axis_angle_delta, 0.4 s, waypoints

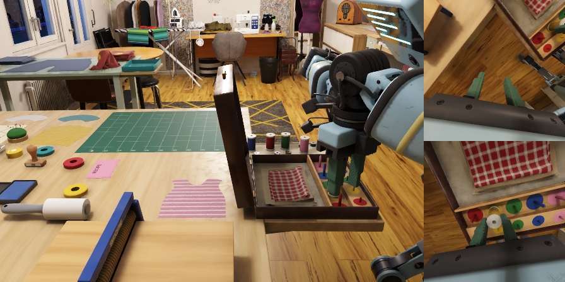R 397 67 65, 1 -1 -100, 1 -100 1, 29. L 455 300 182, 0 -1 -100, -84 -54 0, 42. Base. Camera 652 885 523, 7 -91 -40, -100 -6 -3

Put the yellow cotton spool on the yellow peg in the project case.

right position: 0.0 0.0 -0.2; rotation: -0.42 0.56 0.71 0.9; gripper: 2.5
left position: 0.0 0.0 0.0; rotation: 0.17 -0.02 -0.99 0.3
base: 0.0 0.0 0.0
